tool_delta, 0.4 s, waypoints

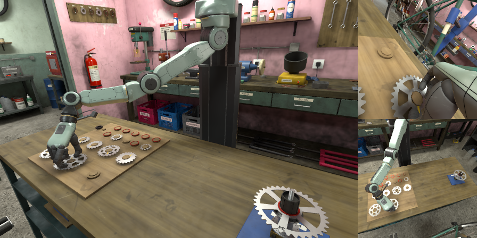R -472 438 679, 0 100 -2, -16 -2 -99, 30, tips 22 22 130, 22 90 132, 8 52 89, -13 49 79. Base. Camera 450, -2 37 93, 100 5 0

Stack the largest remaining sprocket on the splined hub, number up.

R500500500500500500498t500503499i500498499m500500500r500500499 B500500500
